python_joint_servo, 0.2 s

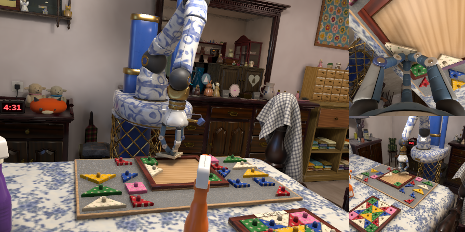R joints -23 38 -28 130 47 22 17, 406 -9 63, 1 0 -100, 49 -87 1, 7, tips 0 -12 146, 9 5 146, -10 5 146. Torso joints 470. Base. Camera 1343 -388 388, -91 36 -20, 35 93 10
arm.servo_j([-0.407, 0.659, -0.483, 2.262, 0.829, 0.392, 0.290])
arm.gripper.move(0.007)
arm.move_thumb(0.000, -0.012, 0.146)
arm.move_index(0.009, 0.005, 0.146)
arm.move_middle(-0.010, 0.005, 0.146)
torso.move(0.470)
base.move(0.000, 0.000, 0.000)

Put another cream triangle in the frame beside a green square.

arm.servo_j([-0.395, 0.663, -0.474, 2.260, 0.835, 0.388, 0.280])
arm.gripper.move(0.000)
arm.move_thumb(0.000, -0.006, 0.143)
arm.move_index(0.000, 0.000, 0.141)
arm.move_middle(-0.001, 0.001, 0.142)
